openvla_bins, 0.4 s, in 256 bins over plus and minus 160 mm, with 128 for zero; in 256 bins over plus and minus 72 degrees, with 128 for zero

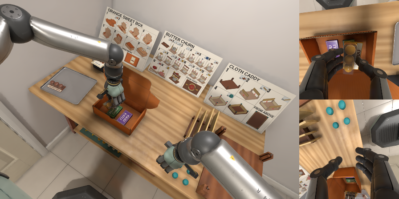R 79 242 673, -18 40 90, -70 59 -40, 34, tips 0 -27 145, 23 25 147, 0 25 146, -23 25 146. L -189 6 832, -19 59 79, -75 -60 27, 27, tips 0 23 145, 23 -21 146, 0 -22 147, -23 -22 146. Base. Camera 828, 19 -58 -79

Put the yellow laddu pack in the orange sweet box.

129 129 128 128 128 128 68 128 128 128 128 128 128 128 128 128 128 128 128 174 170 140 131 119 116 25 128 128 128 128 128 128 128 128 128 128 128 128 128 128 128
